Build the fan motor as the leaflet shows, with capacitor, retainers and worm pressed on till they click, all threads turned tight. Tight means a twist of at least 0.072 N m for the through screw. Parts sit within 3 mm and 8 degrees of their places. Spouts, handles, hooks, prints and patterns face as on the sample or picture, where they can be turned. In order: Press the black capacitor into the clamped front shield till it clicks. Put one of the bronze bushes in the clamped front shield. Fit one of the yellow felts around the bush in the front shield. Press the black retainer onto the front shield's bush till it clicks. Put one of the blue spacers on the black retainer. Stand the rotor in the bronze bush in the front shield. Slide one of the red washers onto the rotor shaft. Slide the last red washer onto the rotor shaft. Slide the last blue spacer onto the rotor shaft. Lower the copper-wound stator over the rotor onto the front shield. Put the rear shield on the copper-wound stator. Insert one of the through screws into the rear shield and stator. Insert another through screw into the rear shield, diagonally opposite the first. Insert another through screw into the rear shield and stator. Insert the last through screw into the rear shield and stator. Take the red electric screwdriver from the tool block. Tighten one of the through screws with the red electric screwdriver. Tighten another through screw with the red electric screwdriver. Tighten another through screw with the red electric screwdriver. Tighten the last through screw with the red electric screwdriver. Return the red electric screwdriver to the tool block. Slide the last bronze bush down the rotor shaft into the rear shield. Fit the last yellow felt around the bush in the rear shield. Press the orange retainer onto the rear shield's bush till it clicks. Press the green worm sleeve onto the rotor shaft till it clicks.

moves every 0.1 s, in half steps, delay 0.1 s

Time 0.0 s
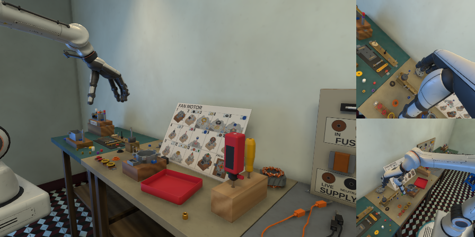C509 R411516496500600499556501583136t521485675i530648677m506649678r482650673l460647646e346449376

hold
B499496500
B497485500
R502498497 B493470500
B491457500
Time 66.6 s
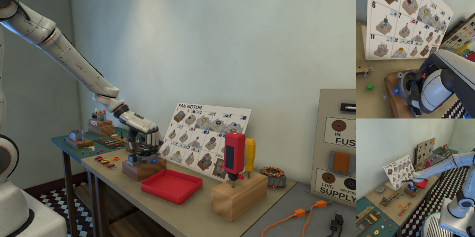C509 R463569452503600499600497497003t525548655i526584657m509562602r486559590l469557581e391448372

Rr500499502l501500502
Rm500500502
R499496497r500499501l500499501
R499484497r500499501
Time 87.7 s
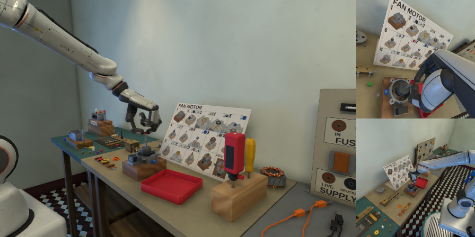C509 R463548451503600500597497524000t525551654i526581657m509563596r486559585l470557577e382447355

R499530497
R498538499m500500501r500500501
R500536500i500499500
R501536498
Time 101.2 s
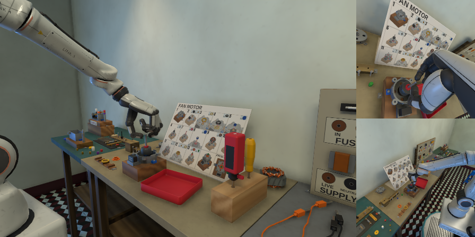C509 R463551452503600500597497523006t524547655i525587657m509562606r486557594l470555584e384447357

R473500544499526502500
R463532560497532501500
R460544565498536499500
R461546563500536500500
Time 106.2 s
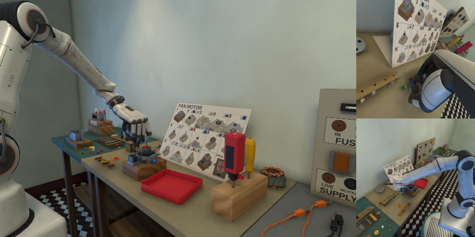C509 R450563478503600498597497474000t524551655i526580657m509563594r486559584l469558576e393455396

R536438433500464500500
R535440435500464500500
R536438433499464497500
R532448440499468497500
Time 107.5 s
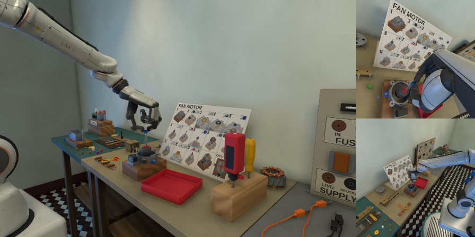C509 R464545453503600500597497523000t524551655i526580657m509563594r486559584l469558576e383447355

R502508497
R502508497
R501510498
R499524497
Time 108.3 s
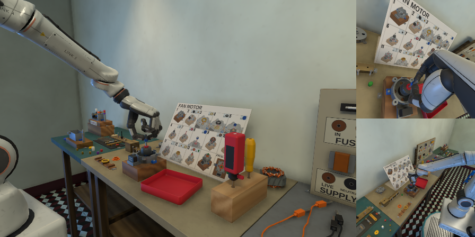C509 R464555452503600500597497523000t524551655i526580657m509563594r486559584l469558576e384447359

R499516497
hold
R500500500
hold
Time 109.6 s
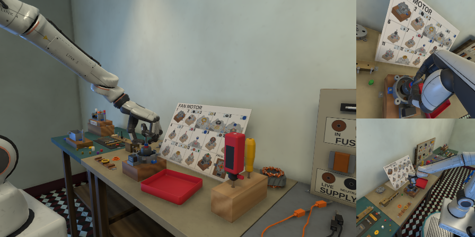C509 R464559452504600500597497523002t524549655i526582657m509563594r486559584l469558576e386447361

Rm500498506l501498505
Rm500498506r500500503l501499506
Ri500499499r500500503l500500502
Rm500500503r500500503l500500503
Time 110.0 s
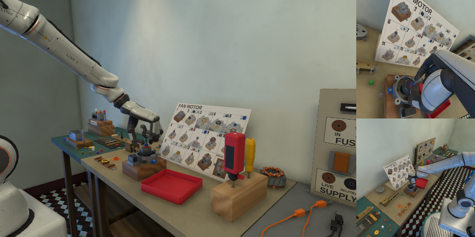C509 R464559452504600500597497523003t524548655i525585657m509561600r486558588l470556581e386447361

Rm500501503r500500503l501500502
Rr500500503
R499494497
R499476497r500499502
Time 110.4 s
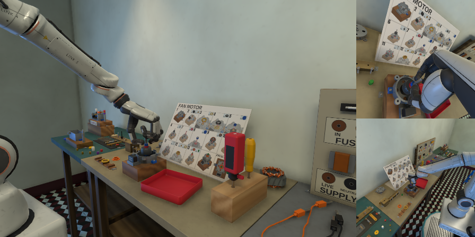C509 R464559452504600500597497523003t524548655i525585657m509561604r486558592l470556584e386447361

R500454500
R500444500
R501448498
R501468498
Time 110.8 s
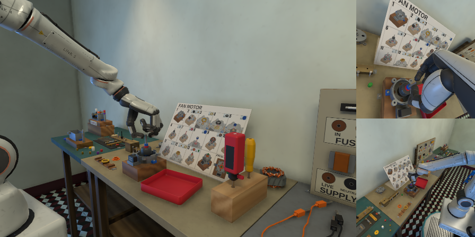C509 R464551452504600500597496523003t524548655i525585657m509561605r486557593l470556585e384447357

hold
hold
hold
hold
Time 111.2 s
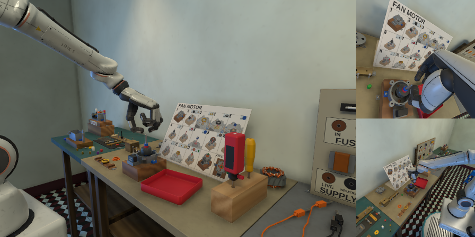C509 R464547452504600500597497523003t524548655i525585657m509561605r486557593l470556585e383447356

Rt501496506i499505507m499501507
Rt500479517i498525519m498507531
Rt500456522i500546521m497538561
Rt500449515i508550512m499571563
Rt499460504i506534502m500580539
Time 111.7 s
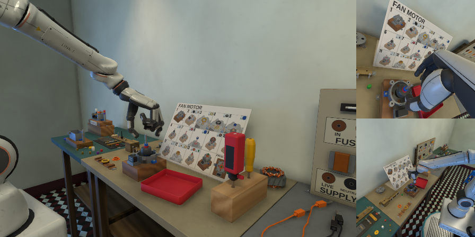C509 R464547452503600500597497523063t524517676i524622679m507580655r486557593l470556585e383447356

R498498499t498479498i508517498m503546511
Rt497491497i504507498m502522500
hold
hold
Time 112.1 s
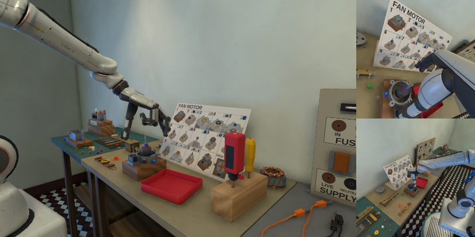C509 R464547452504600500597497523136t522486676i533648677m509646678r486557593l470556585e383447356

R527496483502502501500t500507501i500495501m500497500
R554494465502506501500t500513502i500488501m500490500
R576492453503510502500t500517501i500485501m500488500
R586492447505512503500t500513500i500488500m500488500
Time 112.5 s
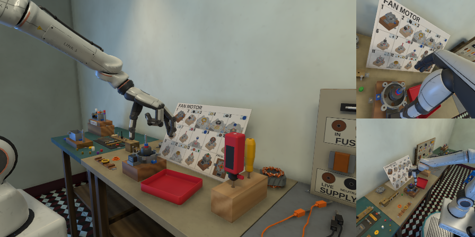C509 R471546448502600501598497521124t522495677i533639678m509641678r486557593l470556585e383447356

R594490445504512500500t500510500i500489500m500488500
R596490446504512500500i500496500m500488500
R597490449504512500500t500504500i500495500m500495500
R598490452503512499500t500501500i501500500m500501500
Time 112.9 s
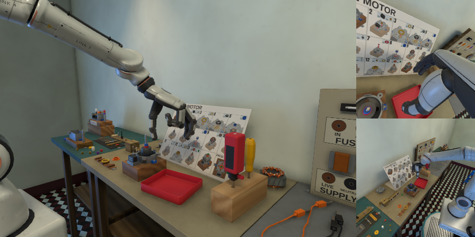C509 R491544436499600505599500512098t522507677i533627678m509626678r486557593l470556585e385447359

R600490456503512499500t500507500i500497500m500499500r500500499l500500499
R598490462503512499500t500501500i500498500r500500501l500499500
R603490467504512498500t500505500i500497500m500497500r500500499l500500499
R605490470506512499500t500497500i500499500r500500501l500500501
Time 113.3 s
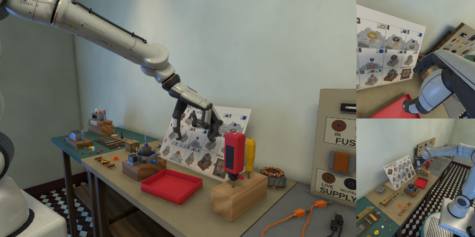C509 R513542427498600508600501504092t522511677i534625678m509625678r486557593l470555584e395448365

R603492477506512499500
R605490482504512498500
R604490487504512498500t500499500l501500500
R606490492504512498500
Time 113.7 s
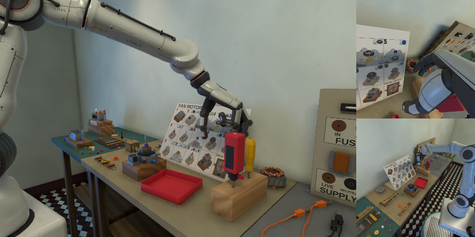C509 R536541423498599511600503495094t521509677i534624678m509625678r486557594l469555585e410452371

R606494495504512498500
R608500500506512499500
R604514503506512499500
R598530504505512496500
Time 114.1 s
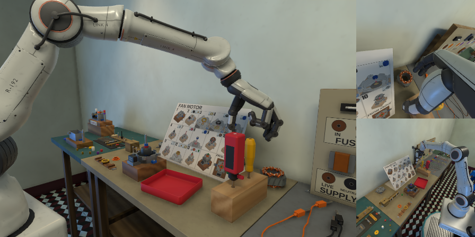C509 R560540422497599515599505487094t521509677i534624678m509625678r486557594l470556585e429461376

R586552506505512496500
R569570507507512497500
R545578504507512497500
R523576500505510496500
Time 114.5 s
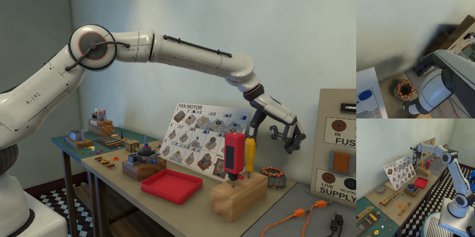C509 R577553423499598519597505478094t521509677i534624678m509625678r486557594l470556585e446475380

R509562501502506497500
R501548503502504497500
R496526502
R497508501
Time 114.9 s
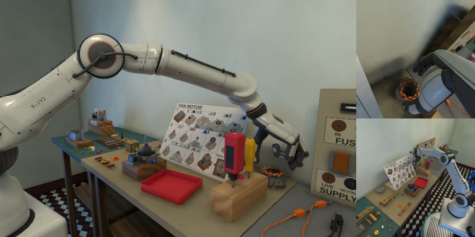C509 R580566423500598521597505474094t521509677i534624678m509625678r486557594l470556585e450480381

hold
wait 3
R496496500
R494494501
hold
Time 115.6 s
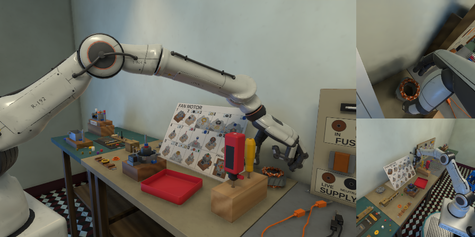C509 R580567423501598521597504474094t521509677i534624678m509625678r486557594l470556585e450480381

hold
R498498499
hold
R498506499
R497518501
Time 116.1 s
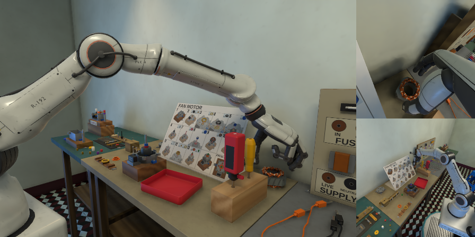C509 R580566423501598521597504474094t521509677i534624678m509625678r486557594l470556585e450480381

R497532501
R499536502
R498534499
R497528498500502500500
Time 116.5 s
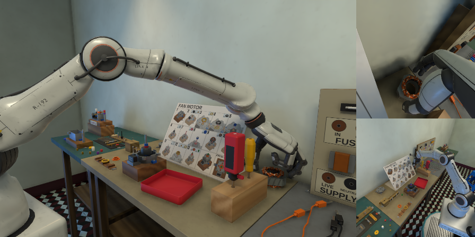C509 R580574424501598521597504474094t521509677i534624678m509625678r486557594l470556585e451482382

R498518499
R497504501500500500500
hold
R498496499
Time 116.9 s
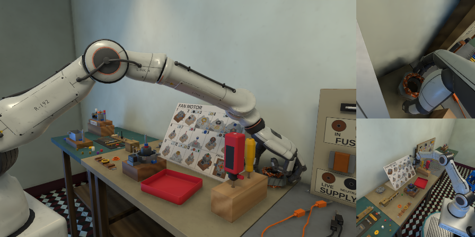C509 R580577424501598521596505474094t521509677i534624678m509625678r486557594l470556585e452483382

R498498499
hold
Rt500502500i500498500m500497500
Rt500504500i500495500m500495500
Rt500504500m500495500
Rt500504500i500495500m500495500
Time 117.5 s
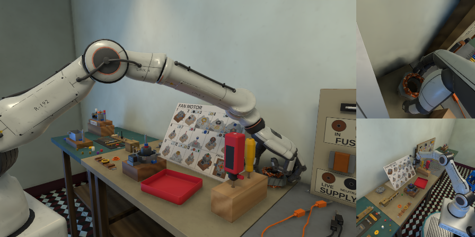C509 R580577424501598520596505474090t521510677i534622678m509622678r486557594l470556585e452483382

Rt500504500i500495500m500495500
Rt500504500i500495500m500495500
Rt500504500i500495500m500495500
Rt500499500i500501500m501500500
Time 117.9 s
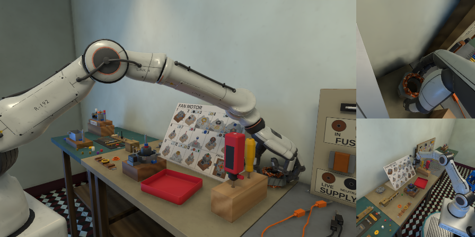C509 R580577424501598520596505474078t522515677i534615678m509616678r486557594l470556585e452483382

Rt500513499i499494499m500494498r500500498l500500498
Rt501527497i499487499m500487497r500500496l500500496
Rt502538493i499481497m499481495r500500496l501500496
Rr500500496l501501496
Rt503539493i498479498m499479496r500500496l501501496
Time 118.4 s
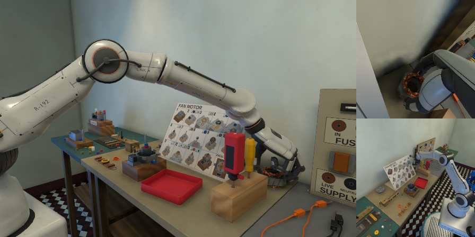C509 R580577424501598521596505474075t521518677i534614678m509615677r486557590l470556581e452483382

Rr500500496
Rr500501496l500501497
R498494499i499480497m500480495r500501496l500501497
R496482500
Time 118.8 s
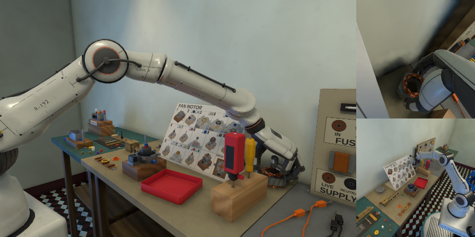C509 R580577424501598520596504474074t521518677i533614678m508614678r486557585l470557577e452483382

R496462500500502500500r499501496l500501497
R496432500501506498500
R491408499501508498500
R476392497500510500500t503539492r500502498l500501499
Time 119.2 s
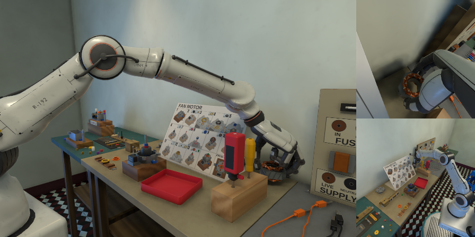C509 R579569424502598521596504471074t521518677i534613678m509614678r486558581l469558573e451481382

R464388497499510502500
R447396498500510500500
R432412496500510500500
R416426495499510502500
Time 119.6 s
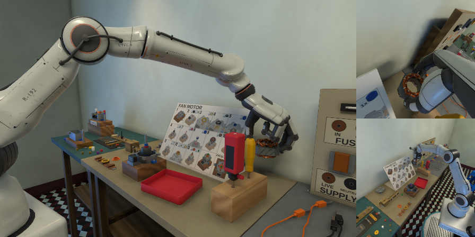C509 R570548423504598521593504463074t521518677i534614678m509614678r486560580l469559573e441471381

R404440495499510502500
R396460497499510502500
R392472500499510502500
R393478502498510503500
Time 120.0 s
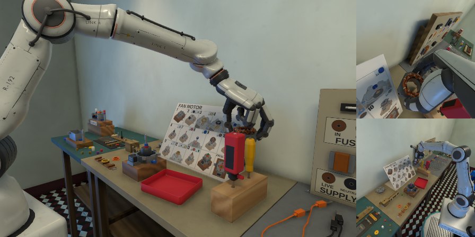C509 R550538422507598520590503456074t521518677i534614678m509614678r486560580l469559573e424458377

R390482508498510503500
R389482512499510502500
R392482516501510503500
R394482520500510504500
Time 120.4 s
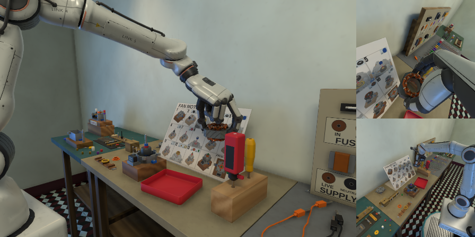C509 R527535425509598519585502448074t521518677i534614678m509614678r486560580l469559573e407451372

R393484526500510504500
R397484531498510503500
R399484534498510503500
R401484540500510504500
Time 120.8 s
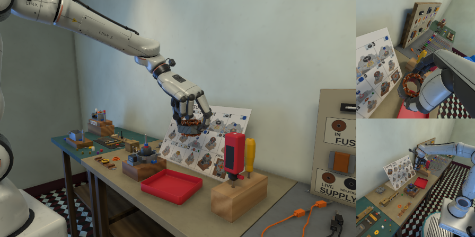C509 R505532431511598518581502441074t521518677i534614678m509614678r486560580l469559573e394448367

R401484543500508504500
R404484546501508503500
R405484547501510503500
R406486550500510504500t504539492r499502499
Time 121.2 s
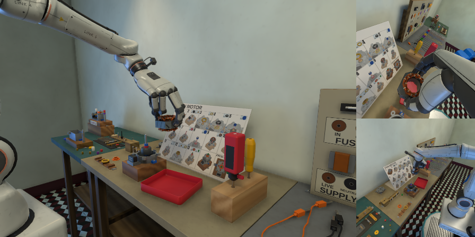C509 R484529440512598517576502435074t521518677i534614678m509614678r486560580l469559573e389447365

R407492553500510504500
R421520548501508503500
R437548539501508503500
R461568521500506504500
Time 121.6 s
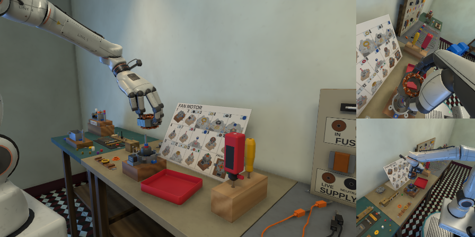C509 R466532451514598516570502429074t522518677i534614678m509614678r485561579l469559572e389448368

R487572506
R499560497
R499542497
R499520497502500501500
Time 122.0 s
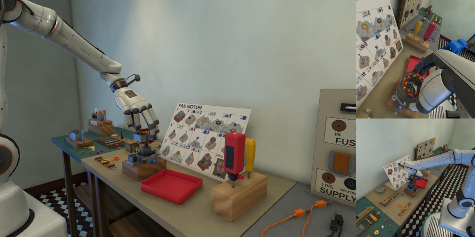C509 R462547453513598515569503427074t522518677i534614678m509614678r485561579l469559572e391449374

R499504497
hold
R499494497
hold
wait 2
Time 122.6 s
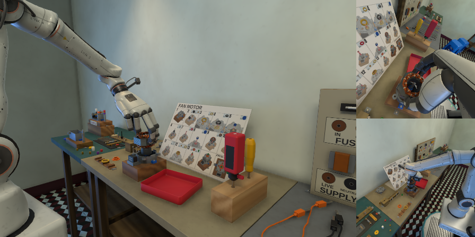C509 R462549453512598516569503427074t522518677i534614678m509614678r485561579l469559572e391449375

hold
R500492496
hold
R502494497
hold
R499494497
